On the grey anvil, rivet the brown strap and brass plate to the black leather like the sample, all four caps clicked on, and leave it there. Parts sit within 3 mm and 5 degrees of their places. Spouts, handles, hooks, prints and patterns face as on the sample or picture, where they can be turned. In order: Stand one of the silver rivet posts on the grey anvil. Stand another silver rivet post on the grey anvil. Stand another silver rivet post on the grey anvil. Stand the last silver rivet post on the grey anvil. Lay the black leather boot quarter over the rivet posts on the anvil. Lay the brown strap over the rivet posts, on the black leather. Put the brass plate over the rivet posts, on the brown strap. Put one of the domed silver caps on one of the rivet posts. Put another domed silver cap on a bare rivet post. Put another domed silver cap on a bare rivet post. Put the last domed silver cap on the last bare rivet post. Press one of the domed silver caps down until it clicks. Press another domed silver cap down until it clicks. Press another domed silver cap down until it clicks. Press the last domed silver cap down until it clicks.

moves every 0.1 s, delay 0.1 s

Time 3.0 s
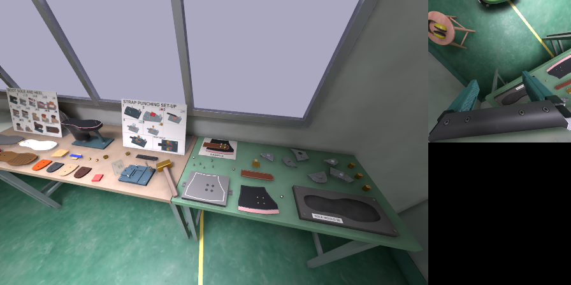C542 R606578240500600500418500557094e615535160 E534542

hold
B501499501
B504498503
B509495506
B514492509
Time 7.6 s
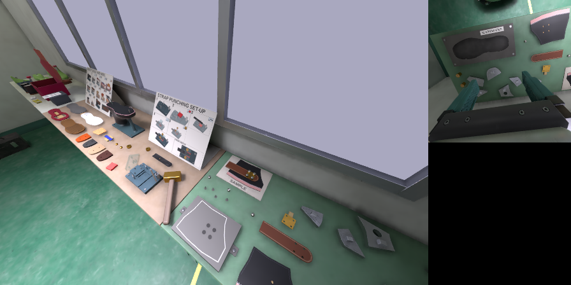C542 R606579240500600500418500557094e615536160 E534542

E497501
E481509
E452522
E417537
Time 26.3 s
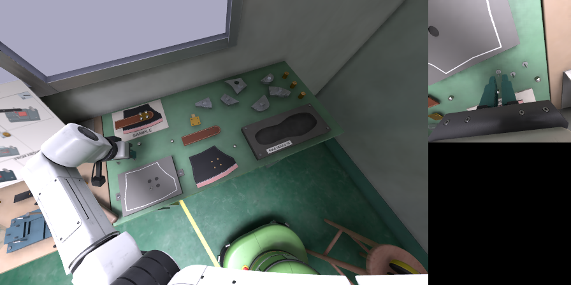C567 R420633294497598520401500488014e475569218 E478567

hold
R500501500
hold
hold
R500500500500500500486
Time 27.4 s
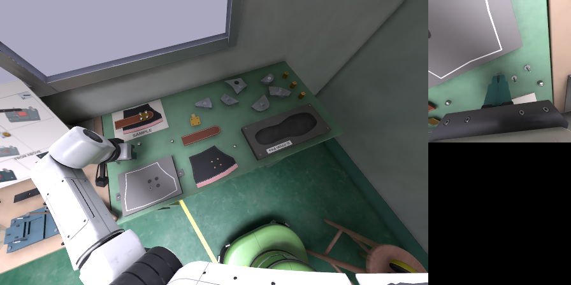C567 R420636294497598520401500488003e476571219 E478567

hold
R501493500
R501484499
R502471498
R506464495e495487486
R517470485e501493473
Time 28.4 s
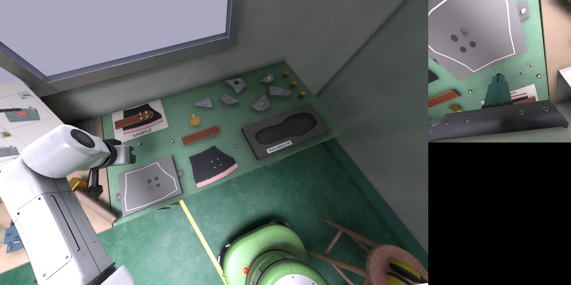C567 R431620284496598521401499488003e478569203 E478567

R538501468e526512463
R533505472
R525510478
R515513487
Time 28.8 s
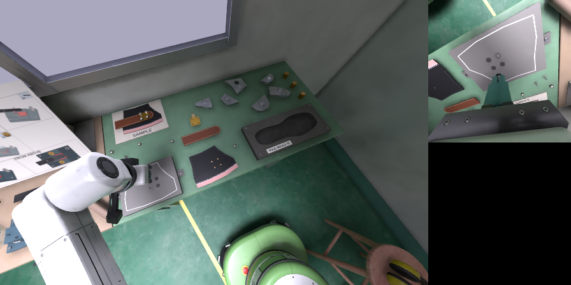C567 R446621271496598521401499488003e489575188 E478567

R507513495
R502509499
hold
hold
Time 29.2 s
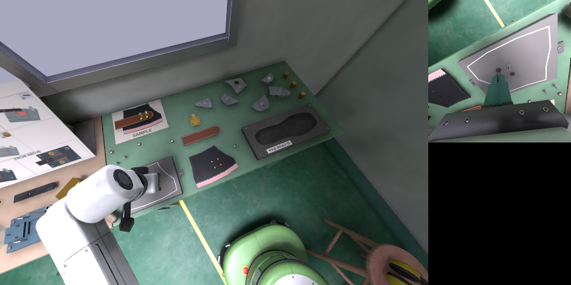C567 R450626268497598520401500488003e493578185 E478567

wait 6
R500505500
R500510500
R500511500
R499508500
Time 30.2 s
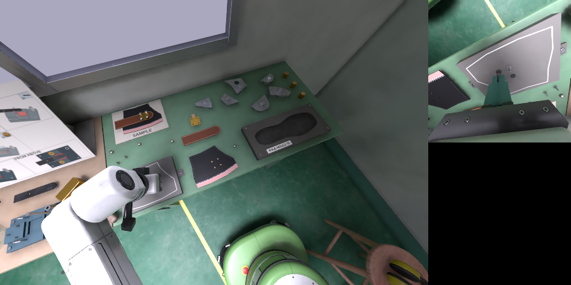C567 R450629268498598520401500488003e494580186 E478567

R499505499
R500503500
R500502500
R500502500
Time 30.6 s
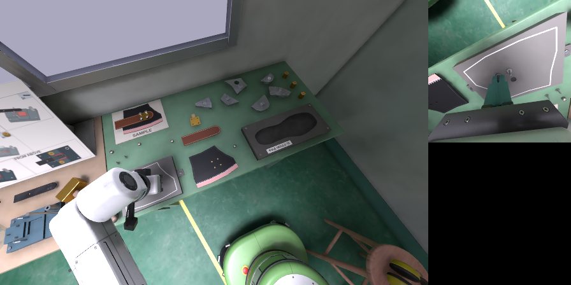C567 R450631268497598520401500488003e495580186 E478567

hold
hold
R500501500500500500511
hold
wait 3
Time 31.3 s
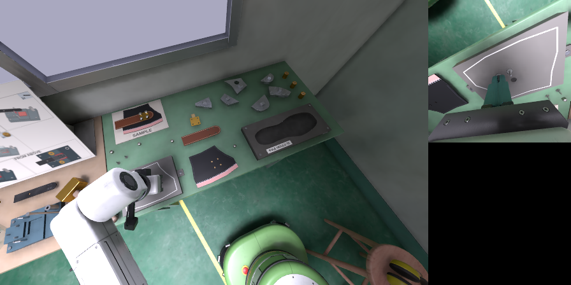C567 R450631268497598520401500488008e495580186 E478567

hold
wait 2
R501492500
R499483501500501500500
R489475508500503500500
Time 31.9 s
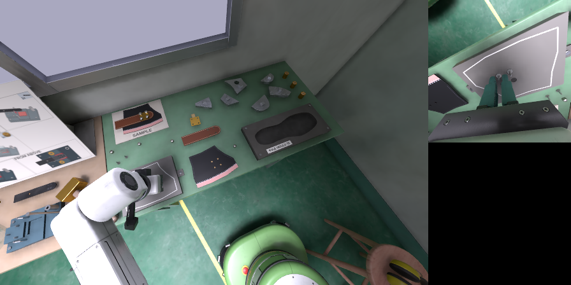C567 R450629268497598521401500488014e494579186 E478567

R478473516500504500500
R467482525500506500500
R460493530500508500500e468479535
R457499533500509500500e469479541
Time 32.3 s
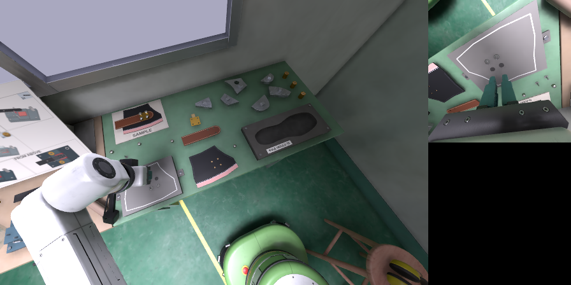C567 R442621274499598520400500494014e486574192 E478567

R456499533501509500500e473479544
R457500533501509501500
R458502531500508501500
R466508525500507501500
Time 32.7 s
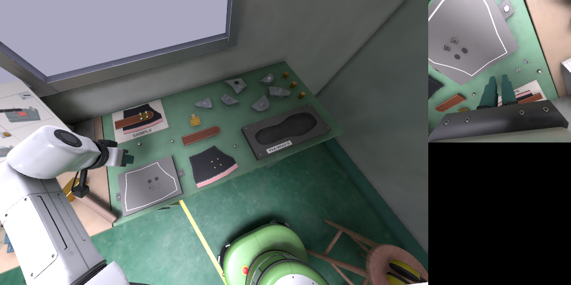C567 R422621289502598521400501508014e472563216 E478567

R476514517500505501500
R487518509
R494517503500501501500
R498511500
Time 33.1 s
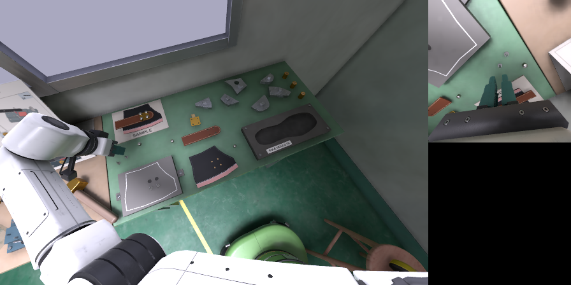C567 R413627296504598520401501514014e471562227 E478567

hold
hold
hold
hold
hold
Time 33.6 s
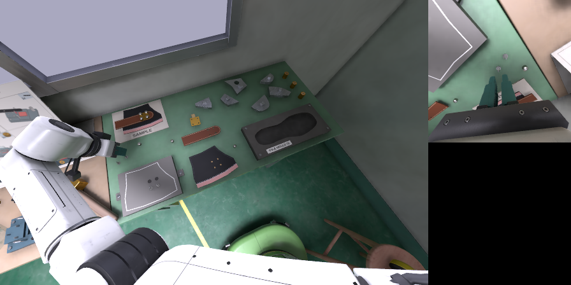C567 R413628296503598520401500515014e471562227 E478567

hold
R500505500
R500510500
R500513501
R501513501
R501513500
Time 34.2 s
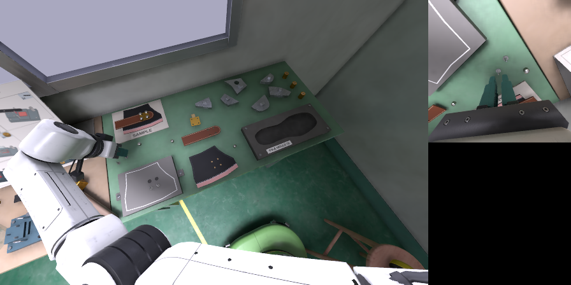C567 R412632296503598520401500515014e471563229 E478567

R500510499
hold
R500501500
hold
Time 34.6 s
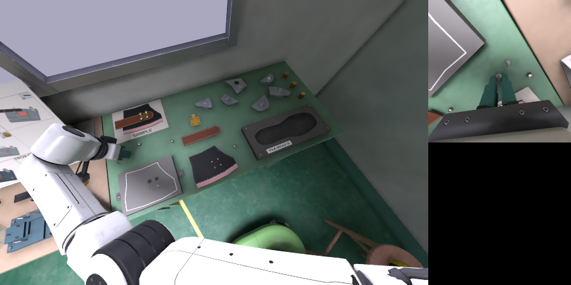C567 R413636296503598520401500515014e472565230 E478567

hold
hold
R500499500500500500486
hold
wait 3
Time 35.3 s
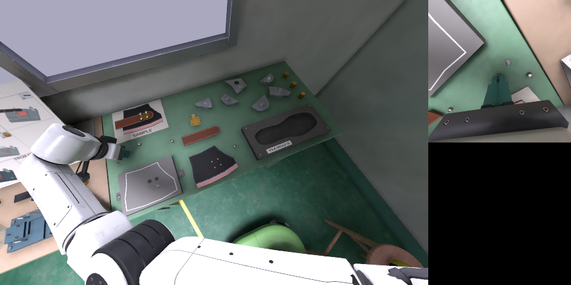C567 R413636296503598520401500515004e472565230 E478567

hold
hold
hold
R500491500
R501481499
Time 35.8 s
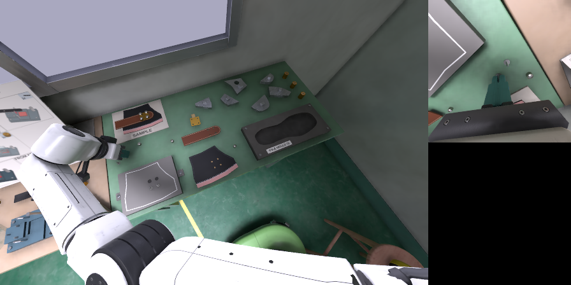C567 R413636296503598520401500515003e472565230 E478567

R506467495e495490480
R514461489e497491469
R527471478e505502456
R538487468e515513448
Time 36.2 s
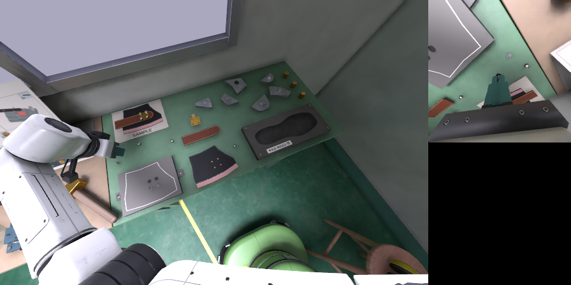C567 R416622293502598520401499515003e471562222 E478567

R545498463e522519446
R545500463e525519450
R542503466e526518457
R536506471e524515466
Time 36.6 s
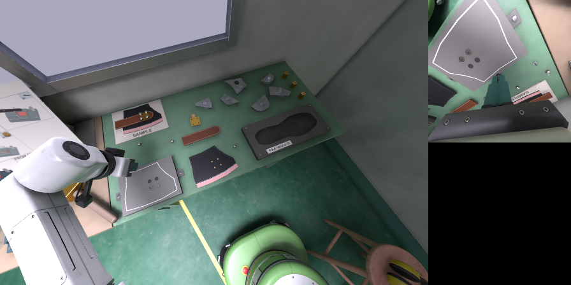C567 R434621278502598521401499514003e478568201 E478567

R523512481
R511515491
R504511498
R501504500
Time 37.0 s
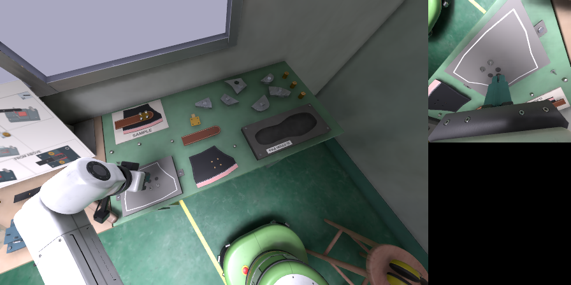C567 R442626271503598520401500515003e486573191 E478567

hold
hold
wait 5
R500505500
R500510500
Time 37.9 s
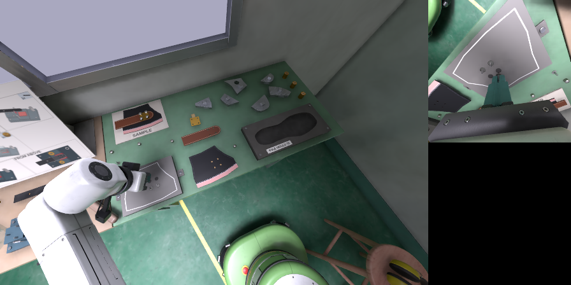C567 R442626272503598520401500515003e486574191 E478567

R500511500
R500508500
R501506500
R501504500
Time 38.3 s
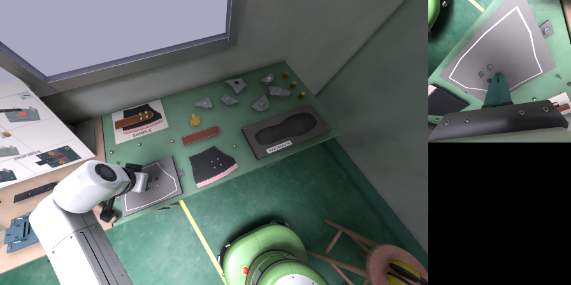C567 R442630271503598520401500515003e487576192 E478567

R500502500
R500501500
R500501500
hold
hold
R500501500500500500511
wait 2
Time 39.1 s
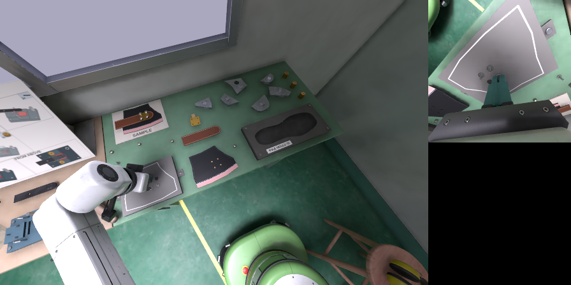C567 R442631272503598520401500515003e488576192 E478567

hold
hold
hold
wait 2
R500493500
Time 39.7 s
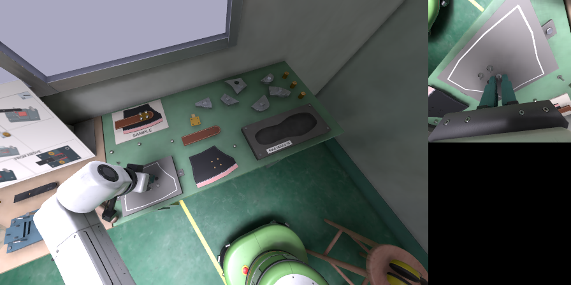C567 R442631272503598520401500515014e488576192 E478567

R499485501
R491476504
R482473509
R470480515
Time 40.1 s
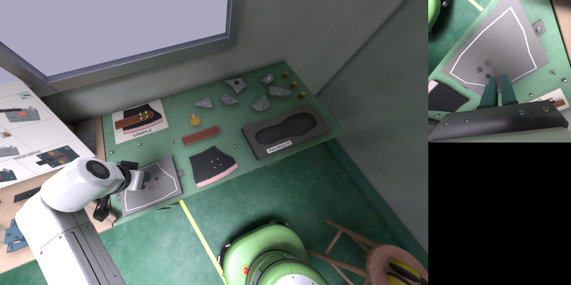C567 R440624273503598520401500515014e486574192 E478567

R461491521
R455498523e475480537
R455500523e477479540
R455500522
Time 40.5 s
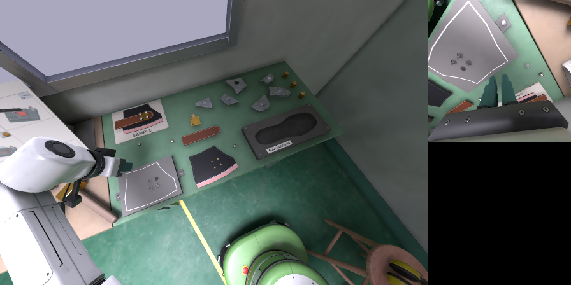C567 R423621281504598520401501515014e476566204 E478567

R459502521
R468509516
R479516511
R488517505
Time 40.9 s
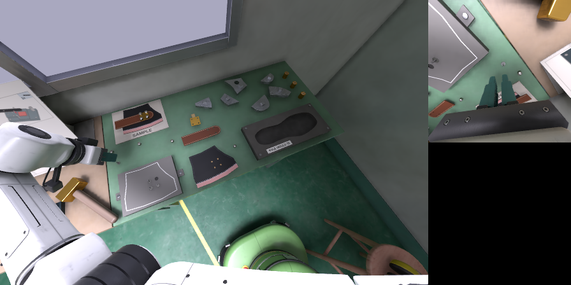C567 R408623289504598520401501515014e470559222 E478567

R495515501
R499509499
R500504500
hold
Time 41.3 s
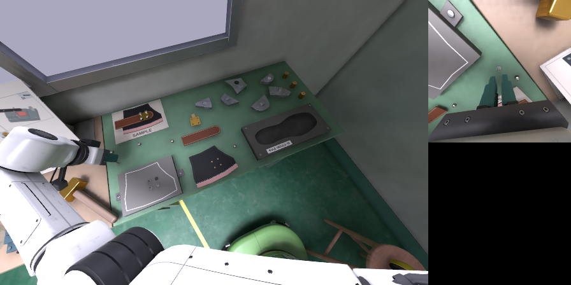C567 R406628290503598520401500515014e470560228 E478567

R500500500
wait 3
R500504500
R500509500
R500513500
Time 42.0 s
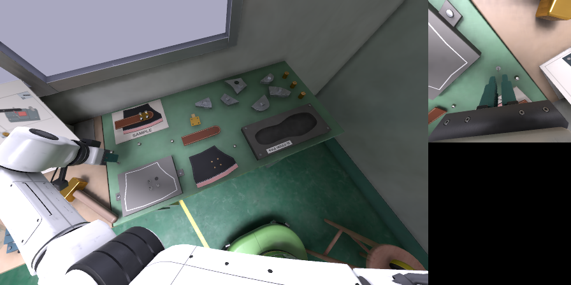C567 R406629290503598520401500515014e470560229 E478567

R500514500
R500513500
R501509500
R501505500
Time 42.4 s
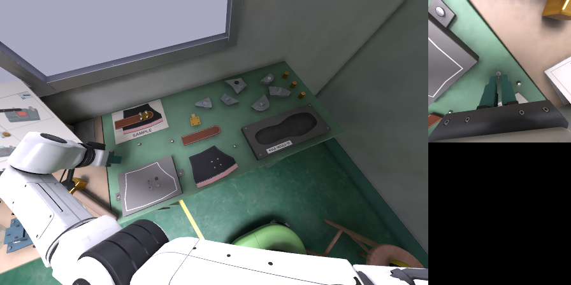C567 R406634290503598520401500515014e471562231 E478567

hold
R500500500
hold
hold
R500499500500500500486
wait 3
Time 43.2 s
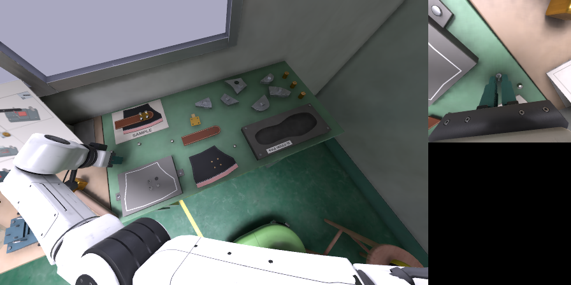C567 R406636290503598520401500515014e471562231 E478567

hold
hold
hold
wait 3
R500492500
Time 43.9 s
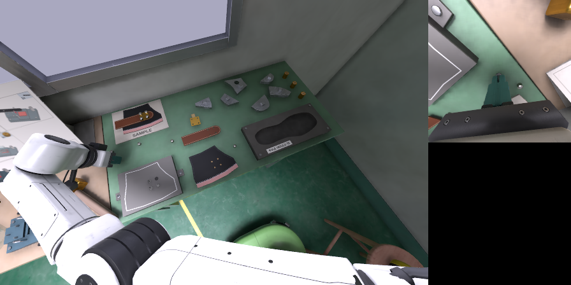C567 R406636290503598520401500515003e471562231 E478567

R501483499
R504469498
R511462496e497491474
R527469490e503500460
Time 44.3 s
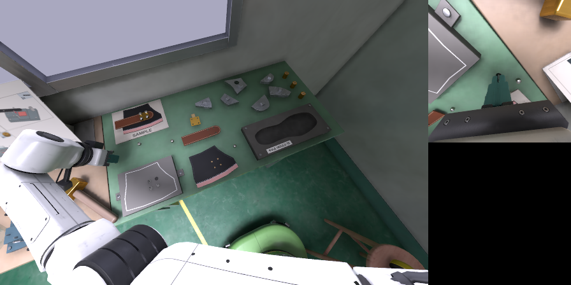C567 R407629290503598520401500515003e470561227 E478567

R542485484e512512452
R550496480e518520451
R552499480e521520456
R552500481e523520461
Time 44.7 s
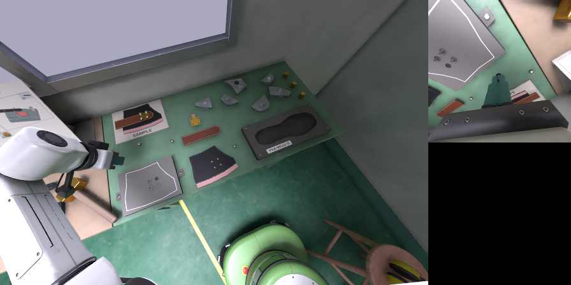C567 R422621284502598520401499514003e474564209 E478567

R551501481e524518465
R546505483e523517471
R537508486e520515478
R523512492e514512488
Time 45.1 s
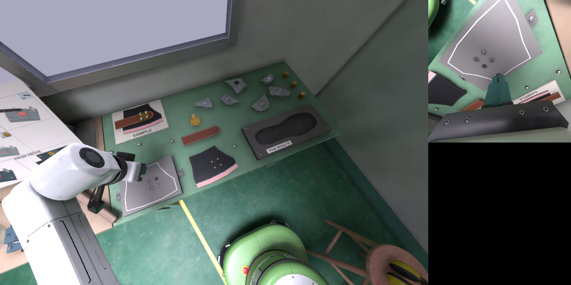C567 R444621275502598521401499515003e485573192 E478567

R511514496e509509496
R503510499e504504500
hold
hold
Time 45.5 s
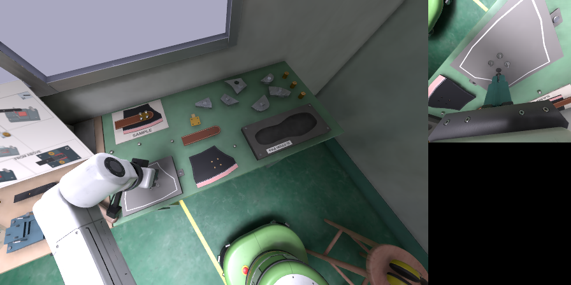C567 R448626274503598520401500515003e488575191 E478567

hold
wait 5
R500505500
R500510500
R500511500
